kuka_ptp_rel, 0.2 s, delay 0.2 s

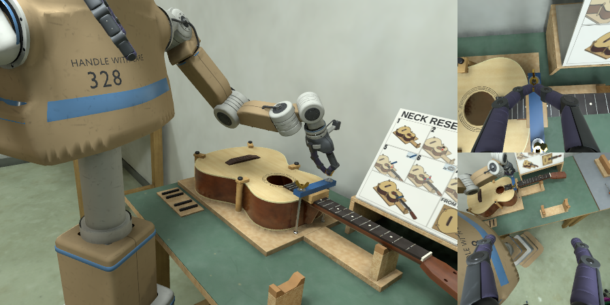R joints 125 48 -42 144 -84 46 -102, 232 -164 586, 32 46 -83, 69 -71 -13, 126, tips 0 -74 146, 0 74 147. L joints 28 25 -29 87 41 -99 127, 475 437 206, 24 41 -88, 85 -52 -1, 0, tips 0 7 145, 0 -7 146. Torso joints 757. Base. Camera 579 -573 612, -37 86 -35, 91 41 4

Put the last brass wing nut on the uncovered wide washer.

L: PTP_REL {A1 -0.14, A2 -0.07, A3 0.42, A4 -0.16, A5 -0.06, A6 0.28, A7 -0.29}
